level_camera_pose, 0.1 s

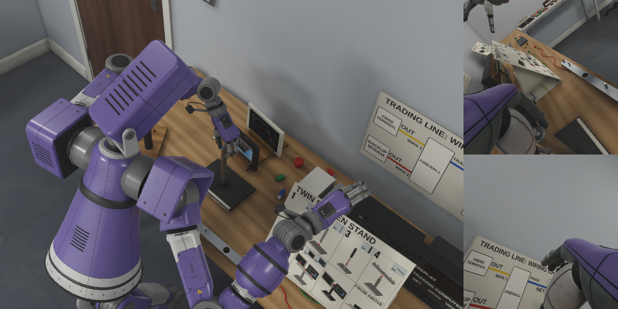R 356 1173 824, 61 57 55, 58 -79 18, 96, tips 15 -12 123, 21 106 124, 4 106 125, -12 107 122. L 17 1338 1133, -1 100 1, -66 -2 75, 26, tips 15 -26 125, 24 -67 125, 6 -68 125, -10 -40 66. Base. Camera 2320, 2 77 64, 100 -3 0
R589793456561557555558421518096t500500500i500500500m500500500r500500500 L504835533499600501434498575026t500500500i500500500m500500500r500500500 B500500500

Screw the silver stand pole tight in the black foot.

L504834533500600501411500545027r500500499
